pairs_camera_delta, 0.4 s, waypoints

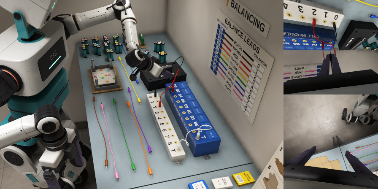R -224 268 923, 8 79 61, 25 -61 76, 128. L 136 -94 1416, 64 22 73, -56 -51 65, 10. Base. Camera 982, 0 -78 -63

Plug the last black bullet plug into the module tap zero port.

R: position x=+0 y=+0 z=+0 | L: position x=+0 y=+24 z=+20 rotation rx=-0.3 ry=+5.9 rz=+4.6 grip=-9
